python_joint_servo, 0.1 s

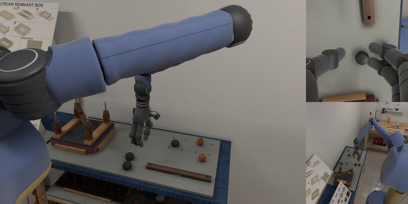R joints 109 50 -131 122 -61 -2 -11, 610 -314 138, -1 1 -100, -98 21 1, 40, tips 0 -32 177, 15 30 178, -15 30 178. Torso joints 844. Base. Camera -352 -666 801, 87 27 -41, 30 -95 1
arm.servo_j([1.911, 0.874, -2.288, 2.134, -1.071, -0.042, -0.193])
arm.gripper.move(0.040)
arm.move_thumb(0.000, -0.032, 0.177)
arm.move_index(0.015, 0.030, 0.178)
arm.move_middle(-0.015, 0.030, 0.178)
torso.move(0.844)
base.move(0.000, 0.000, 0.000)

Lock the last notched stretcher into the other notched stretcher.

arm.servo_j([1.927, 0.972, -2.339, 2.138, -1.066, -0.074, -0.371])
arm.move_index(0.015, 0.029, 0.178)
arm.move_middle(-0.015, 0.031, 0.178)
